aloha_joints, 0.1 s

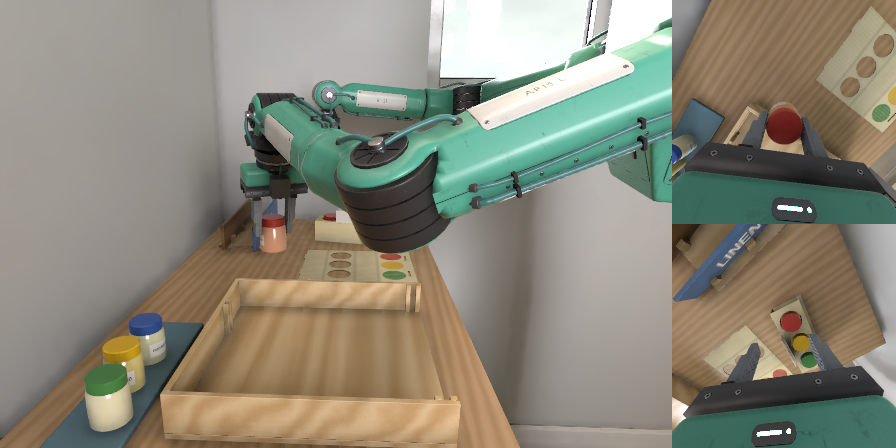R joints 71 39 -66 68 -108 96 38, 724 -353 173, 0 -1 -100, -22 -97 1, 73. L joints 65 18 -64 77 63 -88 0, 700 53 148, 13 -16 -98, -77 -64 0, 47. Torso joints 741. Base. Camera 353 816 390, 27 -92 -27, -96 -29 1
[1.134, 0.323, -1.114, 1.350, 1.092, -1.544, 0.004, 0.43, 1.247, 0.685, -1.152, 1.191, -1.893, 1.673, 0.662, 0.66, 0.741, 0.000, 0.000, 0.000]

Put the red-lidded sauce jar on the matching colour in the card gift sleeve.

[1.127, 0.260, -1.135, 1.390, 1.075, -1.562, 0.032, 0.34, 1.241, 0.682, -1.139, 1.189, -1.899, 1.680, 0.821, 0.66, 0.741, 0.000, 0.000, 0.000]
